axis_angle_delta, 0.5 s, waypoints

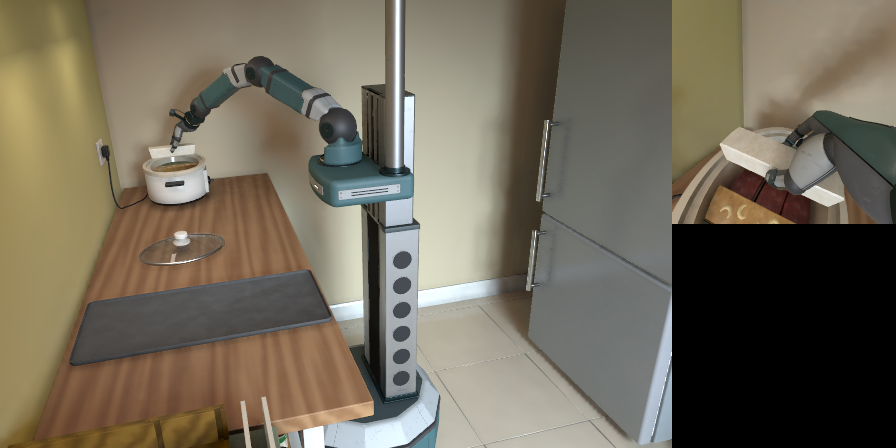R 587 -603 200, 51 2 -86, 10 -99 4, 20, tips 16 25 124, 15 77 125, 6 45 63. Base. Camera 437 1579 711, -20 -90 -38, -97 24 -4

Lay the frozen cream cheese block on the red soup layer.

position: 0.0 0.2 -3.3; rotation: -0.91 -0.34 0.24 2.2; gripper: 0.5; thumb: 0.2 2.4 -0.7; index: 0.3 -2.4 -0.5; middle: 0.0 0.0 0.0
base: 0.0 0.0 0.0
